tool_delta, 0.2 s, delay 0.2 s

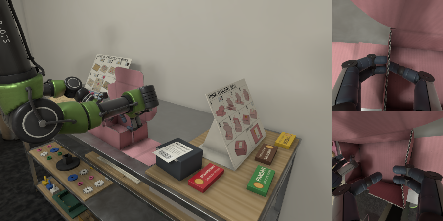R -157 386 838, -19 88 44, 74 42 -52, 20, tips 0 -19 130, 12 18 130, -12 17 130. L -270 429 979, 39 80 45, 75 0 -66, 0, tips 0 7 128, 12 -8 130, -12 -8 129. Base. Camera 463, 1 35 94, 100 -2 0

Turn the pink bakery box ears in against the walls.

R506502511500500500503t500501500i500500501m500504502 L495500506500499500500t500494498i500506498m500507497 B500500500
